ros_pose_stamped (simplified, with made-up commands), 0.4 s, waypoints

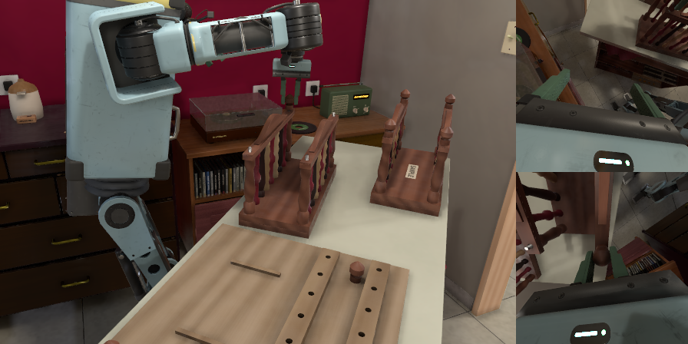R 460 -23 233, -2 -1 -100, -90 43 2, 28. L 339 351 296, 49 -42 -76, -64 -77 0, 110. Base. Camera -118 -1178 585, 35 84 -42, 93 -37 2
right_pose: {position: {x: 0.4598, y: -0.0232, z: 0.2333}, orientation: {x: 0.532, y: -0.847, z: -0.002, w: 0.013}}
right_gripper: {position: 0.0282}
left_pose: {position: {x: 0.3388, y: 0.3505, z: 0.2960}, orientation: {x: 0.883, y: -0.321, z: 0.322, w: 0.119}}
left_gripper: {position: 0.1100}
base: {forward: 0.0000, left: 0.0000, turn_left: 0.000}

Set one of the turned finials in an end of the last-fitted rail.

right_pose: {position: {x: 0.4598, y: -0.0232, z: 0.2293}, orientation: {x: 0.568, y: -0.823, z: -0.003, w: 0.009}}
right_gripper: {position: 0.0003}
left_pose: {position: {x: 0.3390, y: 0.3506, z: 0.2971}, orientation: {x: 0.883, y: -0.321, z: 0.322, w: 0.119}}
